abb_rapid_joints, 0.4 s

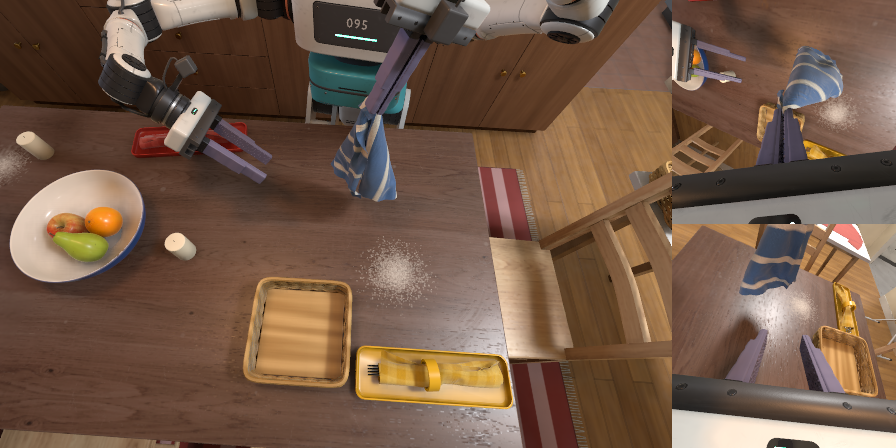R joints 95 55 -81 89 133 -70 -72, 512 -131 228, 7 78 -62, 96 13 26, 50. L joints 126 26 -78 73 117 -101 -94, 477 78 402, 21 -32 -92, -43 82 -38, 3. Torso joints 233. Base. Camera 854 82 754, -42 -7 -90, -19 98 2
T_ROB_R: MoveAbsJ [95.0,54.7,-80.6,88.9,132.9,-70.0,-72.4], vmax, fine, tool0;
T_ROB_R: g_MoveTo 50.0;
T_ROB_L: MoveAbsJ [125.8,26.3,-78.3,73.0,116.7,-101.0,-93.6], vmax, fine, tool0;
T_ROB_L: g_MoveTo 2.8;
Set_torso [232.8];
Set_base [0.0,0.0,0.0];

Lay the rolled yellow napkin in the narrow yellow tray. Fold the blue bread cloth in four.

T_ROB_L: MoveAbsJ [124.2,24.2,-76.9,67.9,118.1,-105.0,-103.0], vmax, fine, tool0;
T_ROB_L: g_MoveTo 5.8;
Set_base [-0.1,0.0,0.0];
